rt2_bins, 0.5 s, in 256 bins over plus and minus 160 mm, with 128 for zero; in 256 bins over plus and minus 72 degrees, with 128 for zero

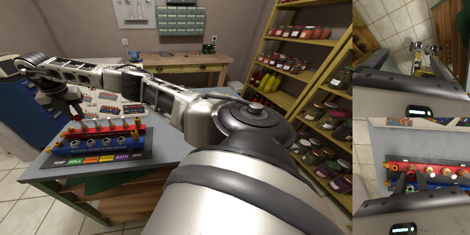R 624 -222 131, 13 -10 -99, -62 -79 0, 26. L 305 264 318, 0 0 -100, 0 -100 0, 110. Base. Head -62 38. Camera 81 -76 428, 37 -69 -62, -88 -47 0

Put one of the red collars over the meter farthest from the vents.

0 128 128 110 128 128 128 215 128 128 128 128 128 128 0 128 128 128 128 128
